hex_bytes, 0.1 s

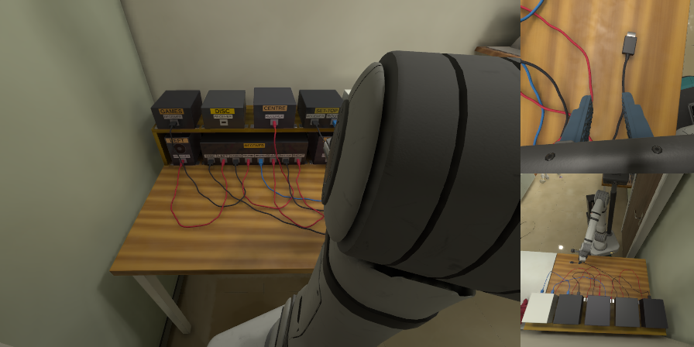R 259 474 398, 36 93 8, 19 1 -98, 33. Base. Head -21 41. Camera 1359, 0 66 76, 100 0 0

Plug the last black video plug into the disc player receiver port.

8988728BD7D4803879B38800800800800800
